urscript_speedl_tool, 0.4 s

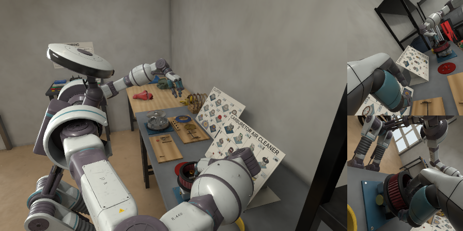R 140 636 702, 9 90 43, -85 -15 50, 24, tips 22 36 153, 34 80 154, 9 80 154. L 24 485 1343, 24 92 -30, -58 38 72, 12, tips 22 -35 153, 23 -81 155, 9 -54 92. Base. Camera 774, 0 43 90, 100 1 0

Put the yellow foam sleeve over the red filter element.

speedl(in_tool([-0.025, 0.005, -0.054, 0.00, 0.00, 0.00]), a=5) # right
rq_move(207) # right
set_thumb([0.000, 0.000, 0.000]) # right
set_index([0.000, 0.000, 0.000]) # right
set_middle([0.000, 0.000, 0.000]) # right
speedl(in_tool([0.000, 0.000, 0.000, 0.00, 0.00, 0.00]), a=5) # left
rq_move(228) # left
set_thumb([0.000, 0.000, 0.000]) # left
set_index([0.000, 0.000, 0.000]) # left
set_middle([0.000, 0.000, 0.000]) # left
set_base([0.000, 0.000, 0.000])
